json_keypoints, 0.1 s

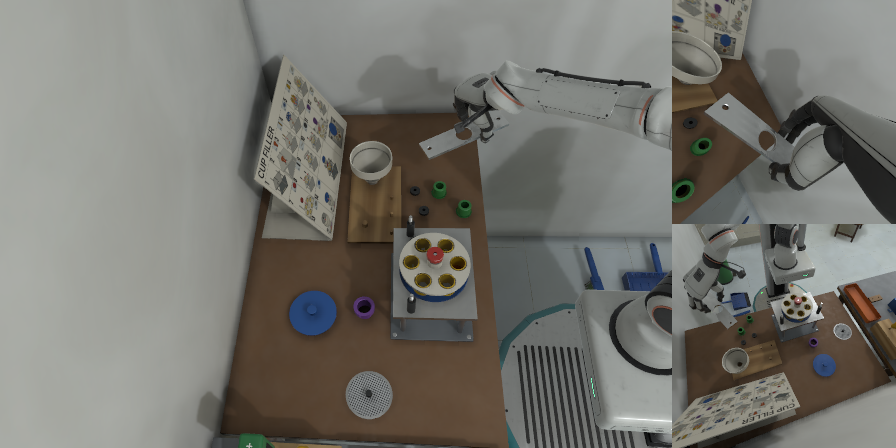R 415 -474 189, -21 -10 -97, 44 -90 0, 48, tips 21 32 176, 33 102 178, 9 102 177, -14 61 79, -31 60 72. Base. Camera 596 445 1173, 13 -53 -84, -99 -8 -10
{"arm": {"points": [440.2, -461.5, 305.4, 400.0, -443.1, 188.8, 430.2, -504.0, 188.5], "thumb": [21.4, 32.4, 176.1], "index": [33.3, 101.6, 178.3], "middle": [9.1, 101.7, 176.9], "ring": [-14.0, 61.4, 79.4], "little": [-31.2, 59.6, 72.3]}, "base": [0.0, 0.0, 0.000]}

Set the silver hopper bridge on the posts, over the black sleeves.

{"arm": {"points": [454.3, -423.9, 326.1, 417.5, -414.6, 209.2, 447.1, -458.8, 208.4], "thumb": [23.7, 60.8, 168.5], "index": [32.1, 86.2, 174.8], "middle": [8.2, 89.1, 173.3], "ring": [-14.2, 61.7, 79.0], "little": [-30.4, 59.0, 72.0]}, "base": [-0.1, -0.1, 0.000]}
